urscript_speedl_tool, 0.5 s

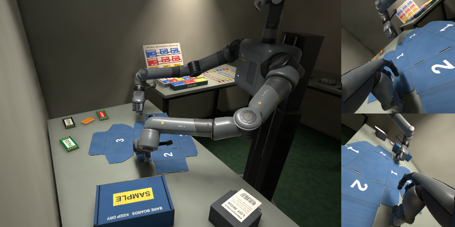R -166 586 1117, 0 99 -14, -6 -14 -99, 28, tips 18 16 107, 27 77 109, 6 44 75, -13 40 67. L -108 625 765, -6 99 13, 43 15 -89, 28, tips 17 -16 108, 27 -76 109, 6 -44 75, -13 -40 67. Base. Camera 644, 1 46 89, 100 -3 0

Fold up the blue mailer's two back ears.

speedl(in_tool([-0.001, 0.014, 0.112, -0.01, -0.01, -0.02]), a=5) # right
rq_move(181) # right
set_thumb([0.000, 0.000, 0.000]) # right
set_index([0.000, 0.000, 0.000]) # right
set_middle([0.000, 0.000, 0.000]) # right
set_ring([0.000, 0.000, 0.000]) # right
speedl(in_tool([0.001, 0.001, 0.026, 0.00, 0.00, 0.00]), a=5) # left
rq_move(181) # left
set_thumb([0.000, 0.000, 0.000]) # left
set_index([0.000, 0.000, 0.000]) # left
set_middle([0.000, 0.000, 0.000]) # left
set_ring([0.000, 0.000, 0.000]) # left
set_base([0.000, 0.000, -0.002])
